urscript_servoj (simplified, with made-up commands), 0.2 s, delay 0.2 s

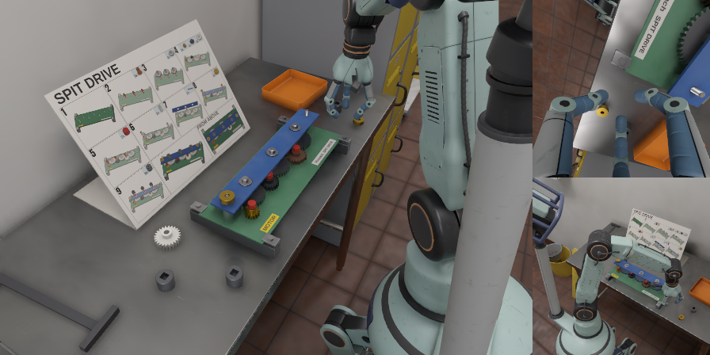R joints 50 7 110 10 56 -49, 265 -314 945, 0 0 -100, 99 -10 0, 43, tips 0 -30 146, 26 15 147, -26 15 146. Torso joints 164. Base. Camera 9 547 1499, 36 -65 -67, -87 -50 1
servoj([0.8752, 0.1247, 1.9244, 0.1770, 0.9751, -0.8612])
rq_move(177)
set_thumb([0.000, -0.030, 0.146])
set_index([0.026, 0.015, 0.147])
set_middle([-0.026, 0.015, 0.146])
set_torso([0.164])
set_base([0.000, 0.000, 0.0000])

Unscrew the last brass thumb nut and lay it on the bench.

servoj([0.6677, -0.0296, 2.0506, 0.1427, 0.9783, -0.1316])
rq_move(178)
set_base([0.000, 0.000, 0.0001])
